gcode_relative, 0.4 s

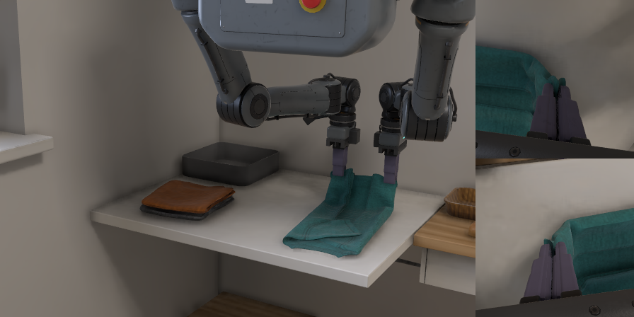R 529 -58 88, 0 0 -100, -100 0 0, 5. L 530 77 90, 0 0 -100, 100 0 0, 6. Base. Camera -1229 -469 603, 87 42 -26, 43 -90 1

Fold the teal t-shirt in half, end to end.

T1 G91 G1 X-31.0 Y-0.3 Z35.3 A0.0 B0.0 C0.0 S2.6
T2 G91 G1 X-30.9 Y1.0 Z35.6 A0.0 B0.0 C0.0 S4.3
